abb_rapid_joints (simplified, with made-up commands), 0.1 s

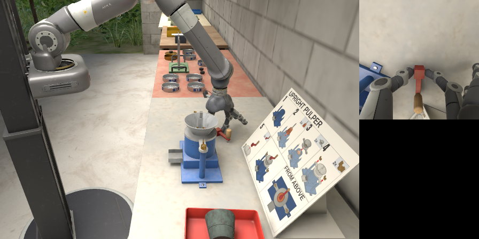R joints 13 59 -16 85 14 43 -57, 642 -246 25, 5 0 -100, 99 10 5, 27, tips 0 -26 176, 30 124 157, 0 24 178, -30 124 157. Torso joints 833. Camera 78 -1076 623, 36 80 -48, 91 -41 0
MoveAbsJ [12.8,59.3,-15.6,84.5,13.5,43.0,-57.1], v10, fine, tool0;
g_MoveTo 26.6;
Set_thumb [0.0,-25.9,175.8];
Set_index [30.3,124.2,157.0];
Set_middle [0.0,24.0,177.8];
Set_ring [-30.3,124.5,157.1];
Set_torso [833.0];

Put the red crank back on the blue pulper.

MoveAbsJ [12.8,59.3,-15.5,84.6,13.6,42.8,-57.2], v10, fine, tool0;
g_MoveTo 18.6;
Set_thumb [0.0,-20.9,175.8];
Set_index [30.3,124.5,156.8];
Set_middle [0.0,20.0,177.8];
Set_ring [-30.3,125.0,156.4];
